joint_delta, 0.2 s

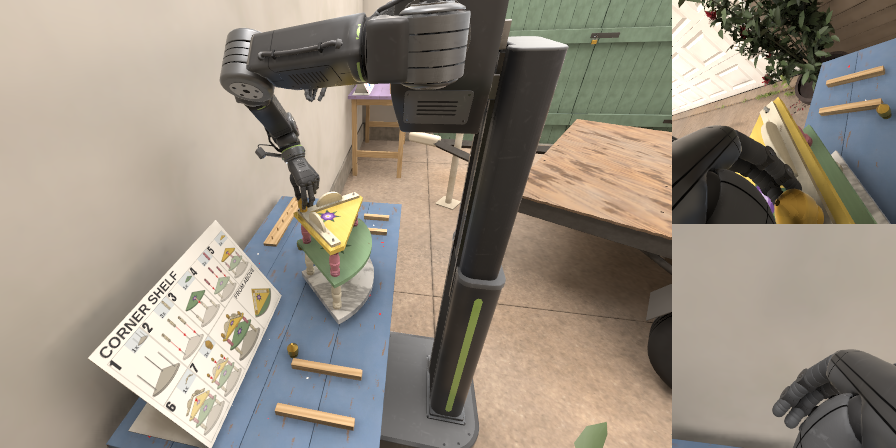R joints 24 111 -51 123 100 -11 39, 421 -381 471, 14 52 -85, 96 -26 0, 30, tips 13 18 104, 17 61 105, 3 60 105, -10 61 102, -24 62 92. L joints 88 -6 -129 81 119 -80 -148, 359 3 285, 0 -1 -100, 72 -69 1, 21, tips 14 -22 104, 21 -55 106, 5 -54 105, -8 -34 49, -18 -34 45. Torso joints 936. Base. Camera 87 742 729, 20 -81 -55, -98 -21 -4

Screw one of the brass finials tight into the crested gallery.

R511504501502515490491501t500500500i500500500m500499500r500499500l500500500 L546439459551433494363485t499489497i498508498m500505499r499499498l500499498 T494 B500500500
